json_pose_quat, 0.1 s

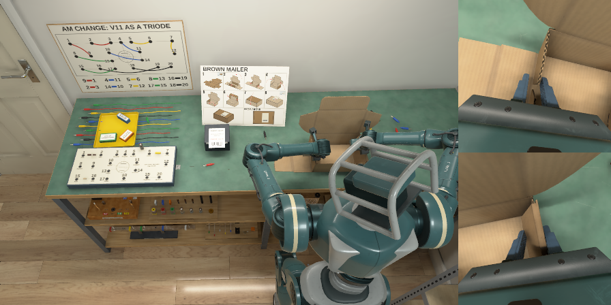R 537 -199 42, 42 -14 -90, -2 -99 14, 36. L 523 24 35, 49 -1 -87, -2 -100 0, 24. Base. Camera -374 396 1360, 57 1 -82, -2 -100 -2
{"right": {"position": [0.537, -0.199, 0.042], "rotation": [0.072, 0.974, 0.007, 0.215], "gripper": 0.036}, "left": {"position": [0.523, 0.024, 0.035], "rotation": [0.002, 0.968, -0.008, 0.251], "gripper": 0.024}, "base": [0.000, 0.000, 0.000]}

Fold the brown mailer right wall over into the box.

{"right": {"position": [0.537, -0.207, 0.041], "rotation": [0.089, 0.973, 0.011, 0.215], "gripper": 0.000}, "left": {"position": [0.522, 0.023, 0.049], "rotation": [0.004, 0.965, -0.009, 0.261], "gripper": 0.026}}
